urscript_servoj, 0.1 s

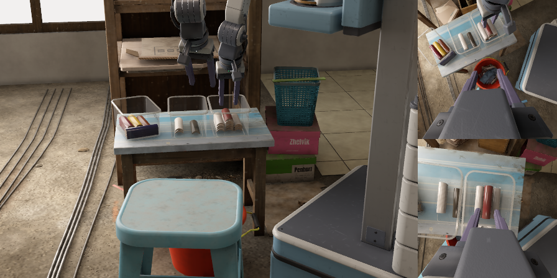R joints -40 76 92 116 -22 -34, 664 25 446, 24 -24 -94, -71 -71 0, 32. L joints 34 51 132 -91 -29 -9, 582 246 577, 22 -43 -88, -91 -41 -3, 46. Torso joints 504. Camera -423 1443 1044, 59 -72 -38, -78 -63 -1
servoj([-0.6918, 1.3178, 1.6124, 2.0313, -0.3909, -0.5892]) # right
rq_move(153) # right
servoj([0.5865, 0.8923, 2.2998, -1.5924, -0.5013, -0.1635]) # left
rq_move(109) # left
set_torso([0.504])

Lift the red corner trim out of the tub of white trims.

servoj([-0.6832, 1.4205, 1.5223, 1.9840, -0.3841, -0.5445]) # right
servoj([0.5866, 0.8935, 2.2994, -1.5919, -0.5013, -0.1642]) # left
